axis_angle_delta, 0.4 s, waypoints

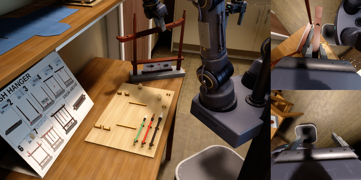R 369 -249 1039, 0 0 -100, 0 -100 0, 110. L 364 248 1119, 1 -41 -91, -100 -1 -1, 21. Base. Camera -481 884 1498, 71 -42 -57, -51 -86 -1

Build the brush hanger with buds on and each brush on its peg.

right position: 0.0 0.0 0.0
left position: 4.6 -8.6 7.1; rotation: 0.10 0.01 -0.99 17.5; gripper: 0.0
